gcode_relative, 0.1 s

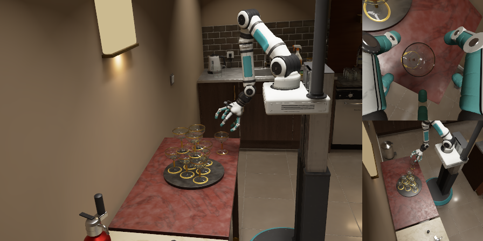R 385 -201 207, 60 1 -80, -23 -95 -19, 112, tips 0 -64 147, 61 -20 146, 38 52 147, -37 52 147, -60 -19 147. Camera 247 1717 954, 20 -92 -35, -98 -18 -8

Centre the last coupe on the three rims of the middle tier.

G91 G1 X-0.9 Y-4.5 Z-5.1 A0.0 B0.2 C-0.8 S112.1
